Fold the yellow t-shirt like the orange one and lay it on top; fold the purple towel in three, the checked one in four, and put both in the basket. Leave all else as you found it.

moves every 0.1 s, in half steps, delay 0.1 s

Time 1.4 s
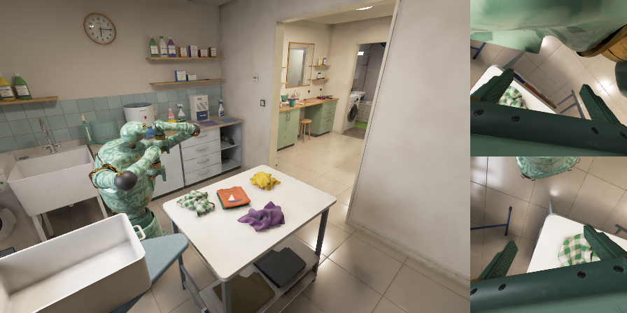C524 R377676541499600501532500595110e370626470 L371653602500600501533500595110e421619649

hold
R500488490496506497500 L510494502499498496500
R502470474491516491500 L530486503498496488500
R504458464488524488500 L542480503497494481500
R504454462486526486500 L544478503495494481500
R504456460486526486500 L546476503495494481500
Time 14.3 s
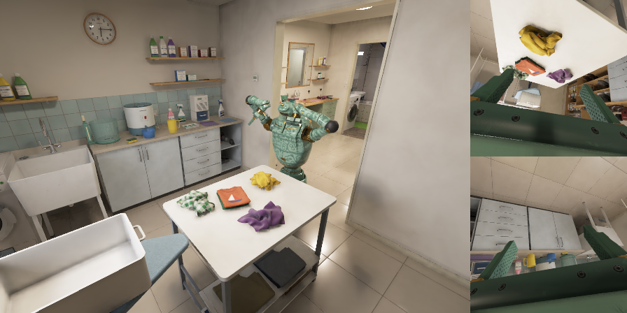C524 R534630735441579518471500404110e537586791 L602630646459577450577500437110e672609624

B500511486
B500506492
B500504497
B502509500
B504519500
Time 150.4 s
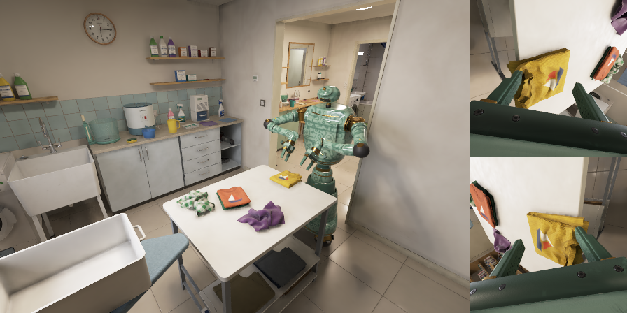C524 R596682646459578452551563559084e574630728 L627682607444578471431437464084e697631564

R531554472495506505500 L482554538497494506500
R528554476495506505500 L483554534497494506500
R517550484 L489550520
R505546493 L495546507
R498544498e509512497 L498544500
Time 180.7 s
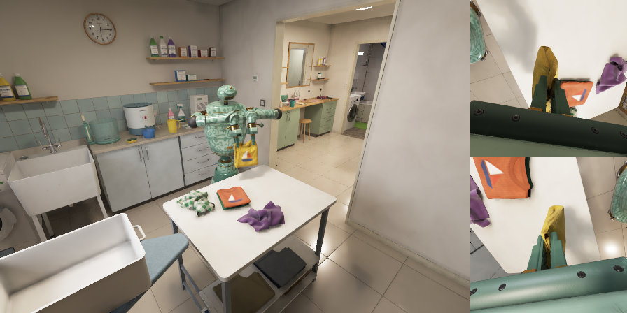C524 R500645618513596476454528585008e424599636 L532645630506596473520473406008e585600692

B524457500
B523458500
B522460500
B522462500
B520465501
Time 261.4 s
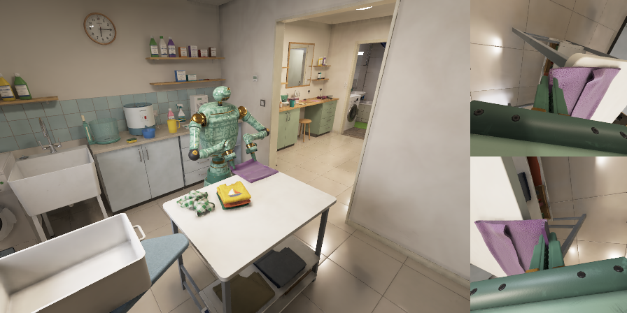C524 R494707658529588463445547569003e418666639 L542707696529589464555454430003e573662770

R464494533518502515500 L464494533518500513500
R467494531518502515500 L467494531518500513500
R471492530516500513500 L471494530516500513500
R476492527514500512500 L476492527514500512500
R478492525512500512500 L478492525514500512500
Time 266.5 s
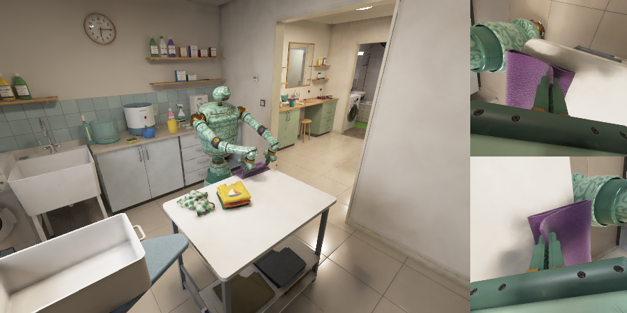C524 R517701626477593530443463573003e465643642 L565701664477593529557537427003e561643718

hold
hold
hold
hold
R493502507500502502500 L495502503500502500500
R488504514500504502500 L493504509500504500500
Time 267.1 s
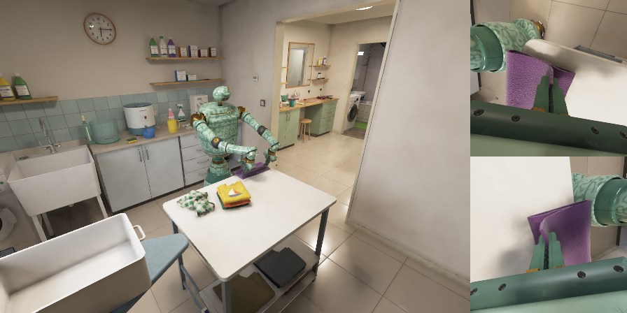C524 R517701626477593530443463573003e465643641 L565701664477593529557538427003e561643718

R485506518500504500500 L490504511500504500500
R485506518500504500500 L491504509500504500500
R488510514502504500500 L493510507502504500500
R493512509 L497514504502504500500
R495516507500502500500 L498516502
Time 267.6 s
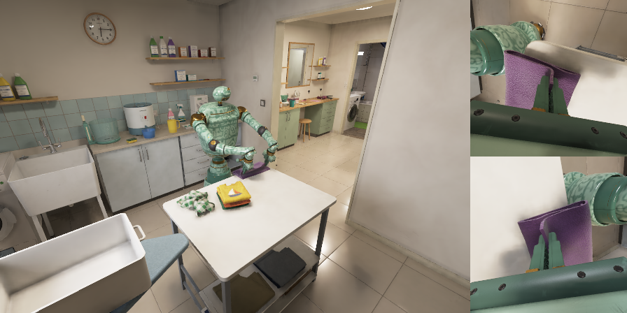C524 R513703630478593530445463575003e459647639 L563703666478593531555538425003e562645720

R495516505500502500500e496514510 L498514502500502500500
Re501510508 L498508502
hold
R500500502
hold
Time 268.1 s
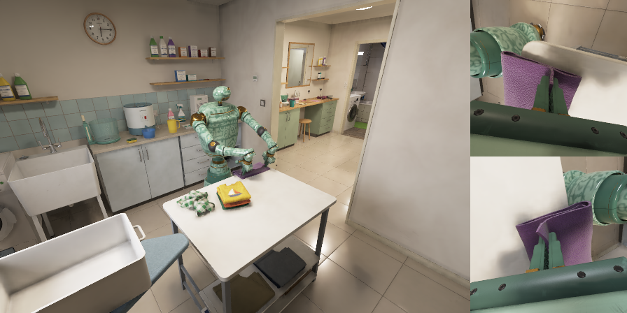C524 R513706631478593531446462575003e458650641 L563706666478593531554538425003e560646719

hold
R500500500500502500510 L502498500500500500510
R502500498500502500513 L502498498500500500513
R503498496500500500500 L503500496
R503498496500500500505 L503498496500500500505
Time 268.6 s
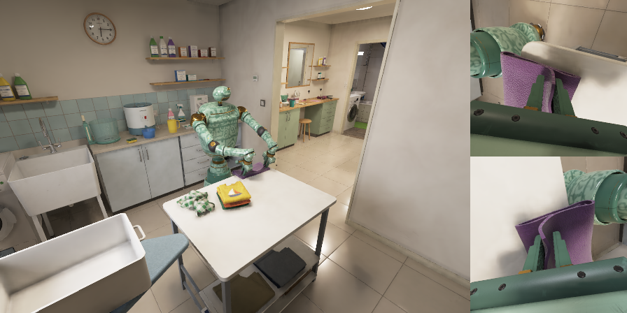C524 R513706631478593531447462576016e458650641 L563706666478593531554538425016e560646719

R503498492 L503498494
R507496491500500500505 L506496491498502500505
R509496491 L508496489
R509496491 L510496489
R510494485496500497500 L510494487498500498500
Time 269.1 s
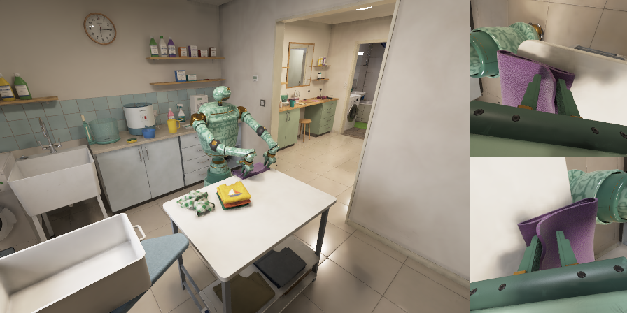C524 R515706629478593531447462576026e461648642 L564706664479593531553537424026e558644716

R513490482493500495504 L513492484495500495504
R513488482491500494500 L515490482491500494500
R513486484491500494500 L515488482491500494500
R512480488487500492500 L510480487487500492500
R507474491485500490500 L506472491486498488500
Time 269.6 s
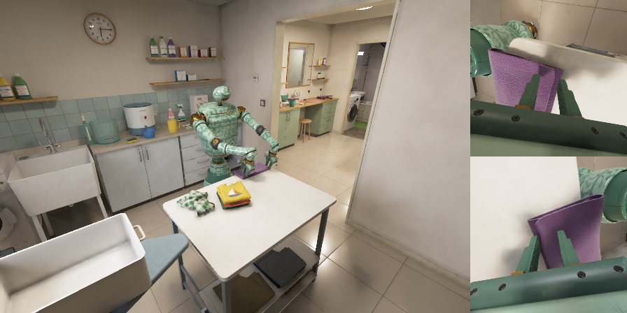C524 R517704625481594527446467577030e464645642 L568704660481594527554533423030e557641714

R503470496484500487500 L505466497484498487500
R502466498484500487500 L505466497481500489500
R503466496484500487500 L503466496481500489500
R503470496485500490500 L503468496485500490500e518508525
R500480498491500493500 L503478496491500493500
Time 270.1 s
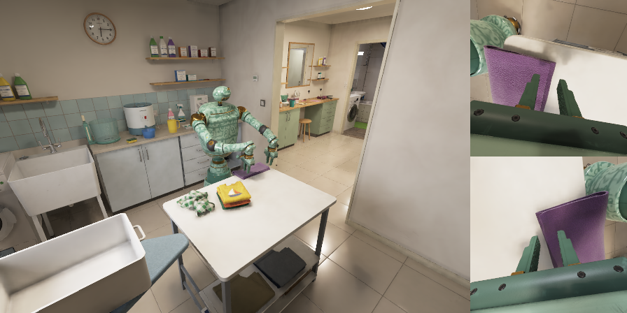C524 R519696623492599512443486581030e455647637 L569696658492599511557514419030e566644723

R500492500496500497500
hold
hold
R489492492498484500500 L496490512494500497500
R478486484496470499500 L490482523489498492503
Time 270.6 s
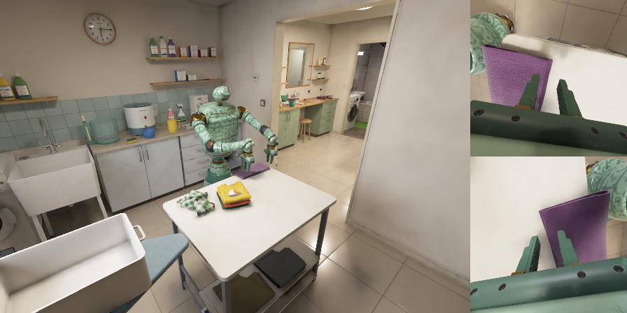C524 R520693622495600507443491582030e453647636 L570693658495600507558509419030e567644725

R475482480496464499500 L489478529487498490500
R475484482496464499497 L489476529487498492500
R475484480496464499500 L489478529487498492500
R475484480496464499500 L489478529487498492500
R475482480496462499500 L487476528487498490500
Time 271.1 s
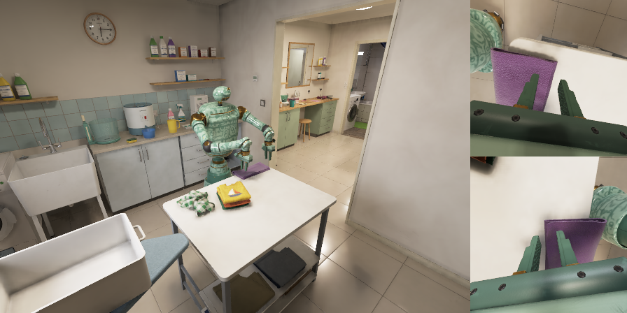C524 R514690617494600502421494561027e448647633 L567688664503600496559495419033e574646736

R475484480496464499500 L489476529489498490503
R475484480498464498500 L489478529489500492500
R475482480498464498500 L489478529487500492500
R475482482496464499500e478506497 L489476529487498490500
R475484480494464499497e478506497 L489476529489498490500
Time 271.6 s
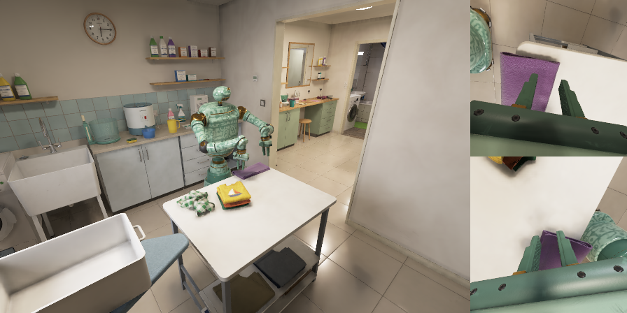C524 R507685612497600497405498532027e441647630 L564682672511598485559481421036e579646746

R475484480496464499500e473498490 L489478529489498492500
R475484480496464499500e470488485 L490478527487498492503
R477484480496464499500 L490476527487498490500
R477482480496464497500 L489476529487498490500
R475484482496464497500 L489478531487498490500
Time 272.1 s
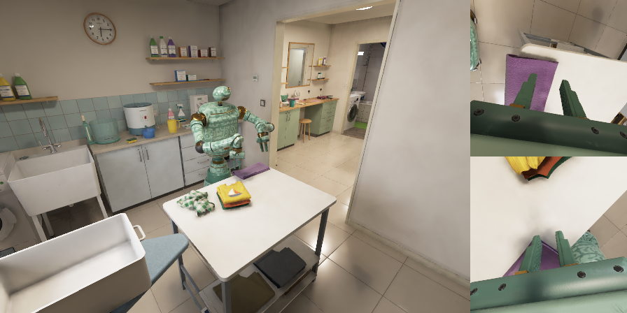C524 R501681607499600492400499499024e434646628 L562677679520594474558467425039e582645754

R476484482496468499500 L490478527489498492500
R485490490498480500500 L493486517495500495500
hold
R500500500 L500500500500500500500
hold
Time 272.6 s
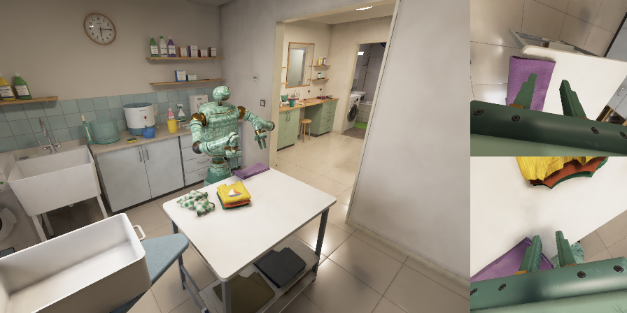C524 R496678603502599490403500477024e430646627 L560673684526591467556458429039e584644759

hold
L500498502 B502496500
B505488500
R498500498 B510479500
B513471500
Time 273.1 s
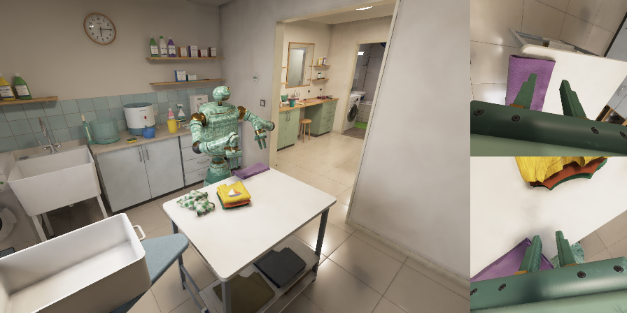C524 R496678602502599490403500477024e429646625 L559673683526591467556458429039e583644758

B517464500
B520457500
B522452500
B523448499
B525446499
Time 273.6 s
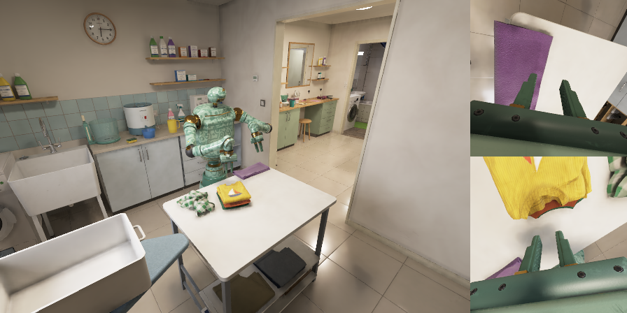C524 R486678582502599490403500477024e419646606 L549673663526591467556458429039e573644738

B526445500
B525445500
B524447500
B523450499
B521454500
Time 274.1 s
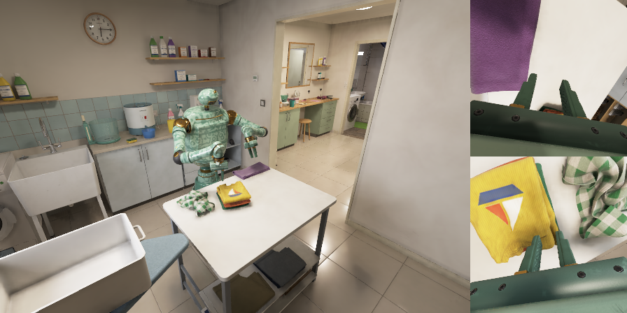C524 R471678554502599490403500477024e405646578 L534673635526591467556458429039e559644710

B518460500
B515468500
B512475499
B508483500
hold
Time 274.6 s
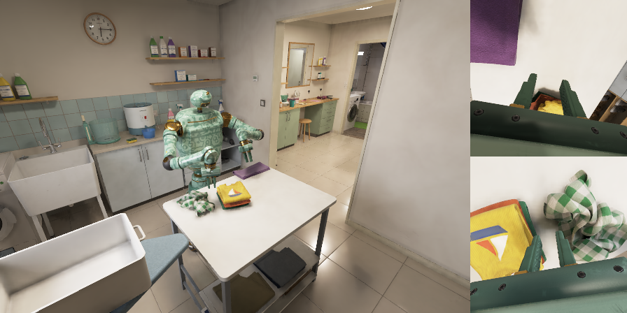C524 R462678536502599490403500477024e395646559 L525673617526591467556458429039e549644691

hold
hold
hold
hold
hold
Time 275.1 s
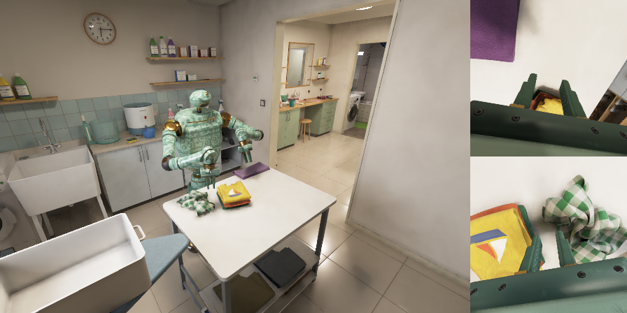C524 R461678533502599490403500477024e394646557 L524673614526591467556458429039e548644689

hold
R505518497502506498500
R512538490507512497500
R514548486509514495500
R514546486507514493503
